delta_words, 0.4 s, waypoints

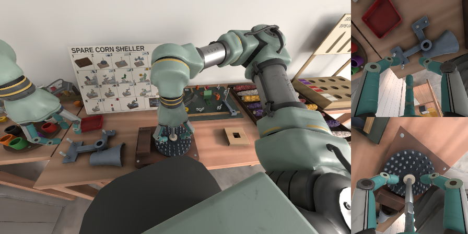R -8 349 242, 1 100 1, 18 1 -98, 53, tips 0 -34 139, 30 17 140, -30 17 140. L -349 306 218, 0 100 0, 99 0 17, 46, tips 0 32 147, 27 -16 147, -27 -15 147. Base. Head -22 47. Camera 429, 0 73 68, 100 0 0

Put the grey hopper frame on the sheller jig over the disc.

R right 0 open 90t500452507i541523506m458524506 L right 0 open 1t500500500i501500500m500500500 B500500500
